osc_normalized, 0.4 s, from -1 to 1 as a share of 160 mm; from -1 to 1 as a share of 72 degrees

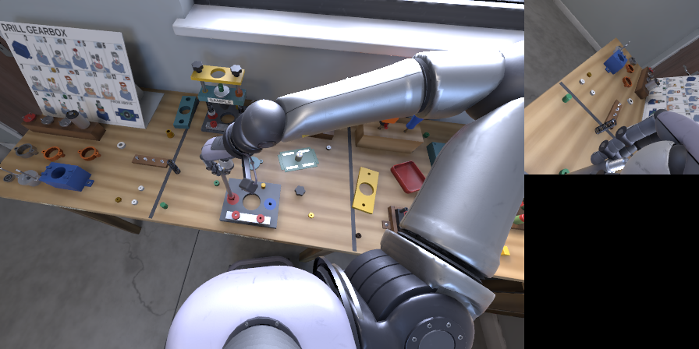R 346 64 199, 1 1 -100, 36 93 1, 4, tips 12 30 104, 20 45 106, 5 48 106, -8 36 49. Base. Head -6 63. Camera 114 -8 617, 45 -4 -89, -10 -99 0

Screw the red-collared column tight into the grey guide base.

[-0.020, -0.003, 0.000, 0.000, 0.000, 0.000, 1.00, 0.010, 0.057, -0.024, -0.003, -0.029, -0.009, 0.000, -0.027, -0.014, 0.000, -0.005, -0.001, 0.000, 0.000, 0.000, 0.000, 0.000]
